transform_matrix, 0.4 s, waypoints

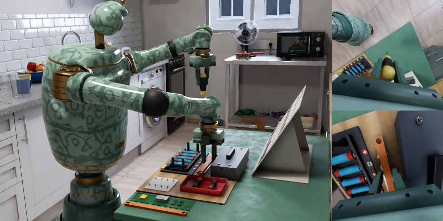R 515 -6 27, 0 1 -100, 99 -12 0, 28. L 430 310 274, -3 5 -100, 78 63 1, 29. Base. Camera 768 -1375 568, -28 93 -24, 96 28 -3
right matrix: 0.123 0.992 -0.004 0.515 0.992 -0.123 0.007 -0.006 0.007 -0.005 -1.000 0.027; gripper: 0.028
left matrix: -0.631 0.775 -0.029 0.430 0.774 0.632 0.045 0.310 0.053 0.006 -0.999 0.274; gripper: 0.029
base: 0.000 0.000 0.000

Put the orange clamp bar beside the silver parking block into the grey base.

right matrix: 0.129 0.992 -0.002 0.515 0.992 -0.129 0.001 -0.006 0.001 -0.002 -1.000 0.027; gripper: 0.000
left matrix: -0.633 0.773 -0.041 0.431 0.772 0.634 0.049 0.310 0.064 -0.001 -0.998 0.274; gripper: 0.019
